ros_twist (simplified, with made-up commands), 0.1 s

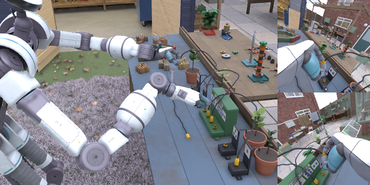R 890 -118 218, 76 27 -59, 39 -92 9, 1, tips 24 42 133, 29 71 136, 9 56 79. L 891 383 216, 77 -24 -59, -36 -93 -10, 2, tips 24 -42 133, 27 -72 135, 9 -56 79. Base. Camera 468 -1301 954, 8 87 -48, 99 -11 -4

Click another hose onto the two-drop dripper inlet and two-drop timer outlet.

right_twist: {linear: {x: 0.025, y: 0.011, z: -0.166}, angular: {x: 0.41, y: -0.32, z: -0.29}}
right_gripper: {position: 0.000}
right_thumb: {thumb_x: -0.002, thumb_y: -0.010, thumb_z: 0.005}
right_index: {index_x: 0.000, index_y: 0.000, index_z: 0.000}
right_middle: {middle_x: 0.000, middle_y: 0.000, middle_z: 0.000}
left_twist: {linear: {x: 0.020, y: -0.002, z: -0.153}, angular: {x: -0.46, y: -0.30, z: 0.33}}
left_gripper: {position: 0.000}
left_thumb: {thumb_x: 0.000, thumb_y: 0.000, thumb_z: 0.000}
left_index: {index_x: 0.000, index_y: 0.000, index_z: 0.000}
left_middle: {middle_x: 0.000, middle_y: 0.000, middle_z: 0.000}
cmd_vel: {linear: {x: 0.000, y: 0.000}, angular: {z: 0.00}}
